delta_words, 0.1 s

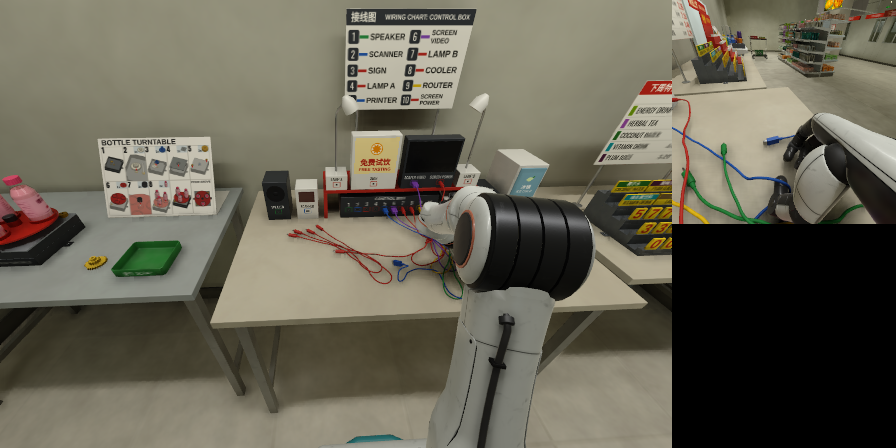R 451 608 603, 27 86 44, 85 0 -53, 15, tips 25 41 154, 25 92 157, 9 62 105, -14 57 94, -31 55 84. Base. Head -3 37. Camera 622, 0 60 80, 100 0 0

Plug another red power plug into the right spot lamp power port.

R left 2 up 3 away 1 open 27t494477512i496517513m500500500r500500500l500500500 B500500500
